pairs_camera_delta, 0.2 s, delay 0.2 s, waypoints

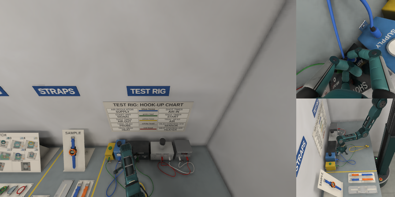R -141 494 771, -5 51 86, -9 -86 51, 22, tips 0 30 106, 12 7 136, -12 7 136. Base. Head 0 33. Camera 1668, 0 -84 -55

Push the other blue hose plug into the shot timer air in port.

position x=+0 y=-7 z=+9 rotation rx=+0.8 ry=+0.0 rz=+0.2 grip=-14 thumb thumb_x=+0 thumb_y=+0 thumb_z=+1 index index_x=-14 index_y=-8 index_z=-10 middle middle_x=+14 middle_y=-8 middle_z=-10 | base forward=+0 left=+0 turn_left=-0.1 | head pan=-0.5 tilt=+0.3
